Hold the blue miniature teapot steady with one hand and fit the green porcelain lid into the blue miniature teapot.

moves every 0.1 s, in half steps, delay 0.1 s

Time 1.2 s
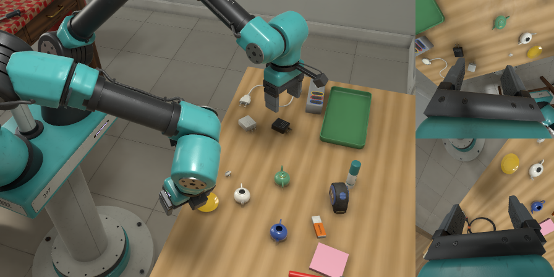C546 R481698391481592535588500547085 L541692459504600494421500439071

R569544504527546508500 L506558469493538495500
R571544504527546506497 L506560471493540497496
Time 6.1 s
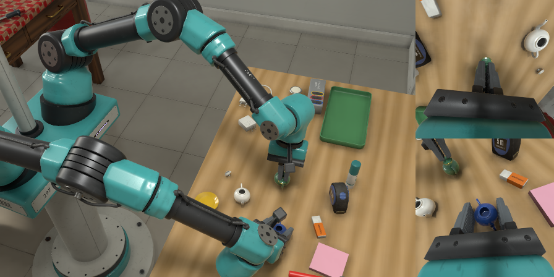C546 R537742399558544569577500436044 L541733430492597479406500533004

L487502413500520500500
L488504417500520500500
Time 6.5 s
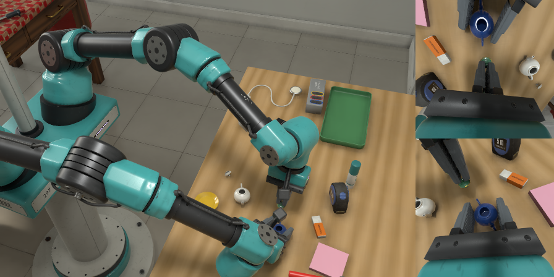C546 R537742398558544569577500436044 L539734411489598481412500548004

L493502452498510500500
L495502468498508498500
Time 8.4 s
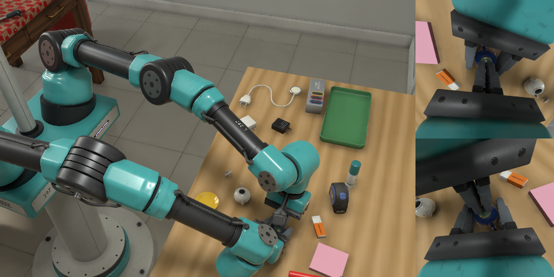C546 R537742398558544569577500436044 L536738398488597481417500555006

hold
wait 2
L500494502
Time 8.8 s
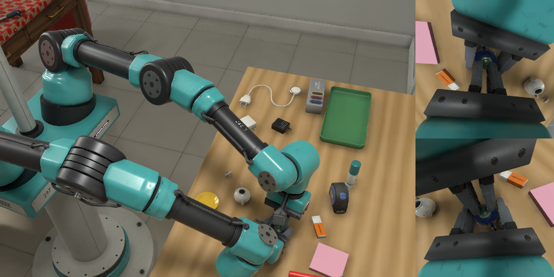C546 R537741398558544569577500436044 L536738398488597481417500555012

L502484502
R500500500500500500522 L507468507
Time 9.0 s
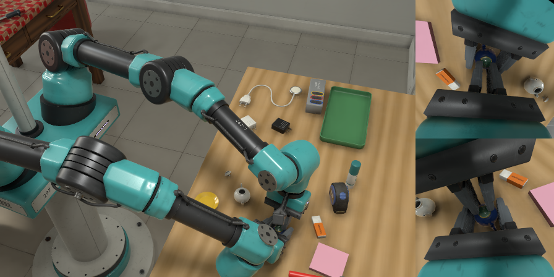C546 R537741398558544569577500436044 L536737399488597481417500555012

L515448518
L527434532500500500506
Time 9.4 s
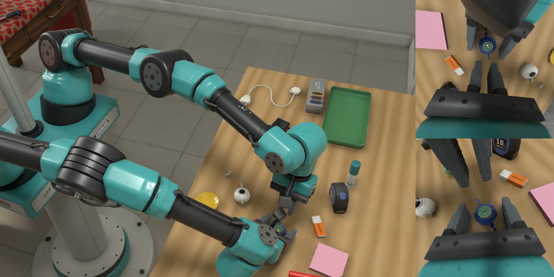C546 R537742398558544569577500436066 L541726404488597481417500555018

L539454547
R498496498 L529468536502502500540
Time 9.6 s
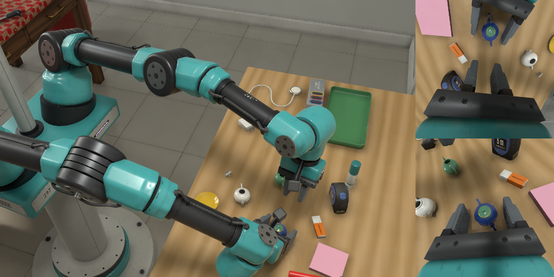C546 R537742398558544569577500436066 L545720409487597481417500555031

R492486499 L520480525502500500534
R481470497 L510492513500500500500
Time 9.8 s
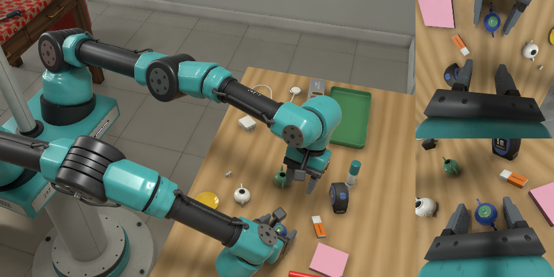C546 R536741398558544569577500436066 L548717413488597482417500556049

R467454495
R450446491 L500500500
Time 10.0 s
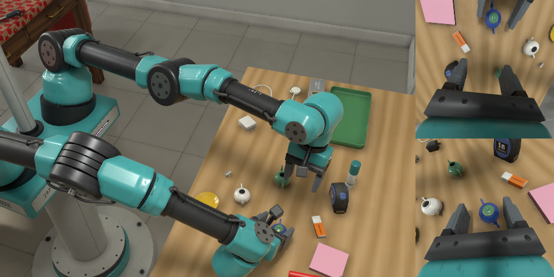C546 R534737398558544569577500436066 L549716414488597481417500556067

R434438489
R432446490
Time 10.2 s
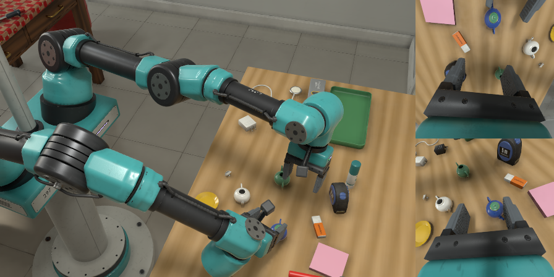C546 R528731397558544569577500436066 L549716414488597481417500556070

R440458491
R452472493
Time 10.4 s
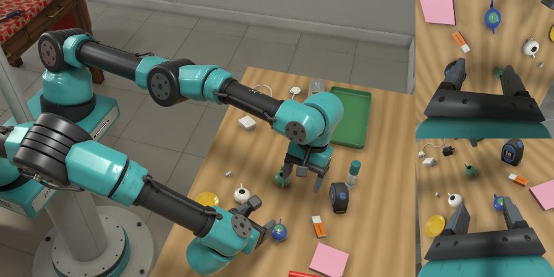C546 R520725396558544569577500436066 L549716414488597481417500556070

R469482494
R483492496
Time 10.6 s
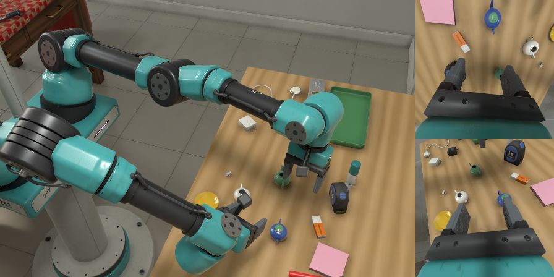C546 R516722395558544569577500436066 L549716414488597481417500556070

R494496499
hold
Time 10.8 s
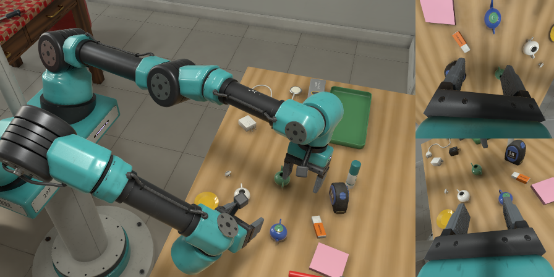C546 R514721395558544569577500436066 L549716414488597481417500556070

hold
hold
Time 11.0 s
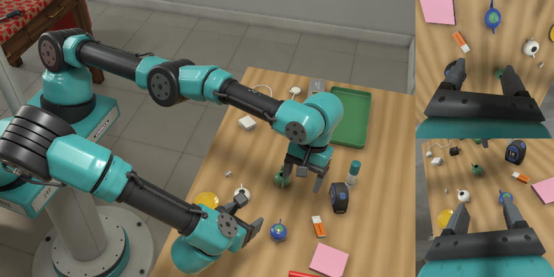C546 R514721395558544569577500436066 L549716414488597481417500556070

hold
hold
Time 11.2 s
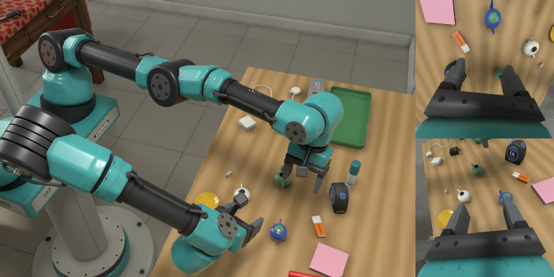C546 R514721395558544569577500436066 L549716414488597481417500556070

hold
hold
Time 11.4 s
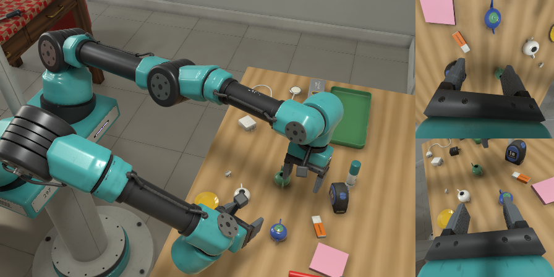C546 R514721395558544569577500436066 L549716414488597481417500556070

hold
hold
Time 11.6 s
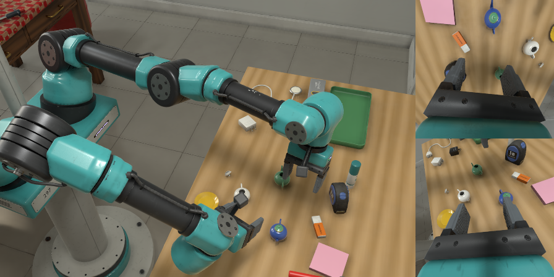C546 R514721395558544569577500436066 L549716414488597481417500556070

done
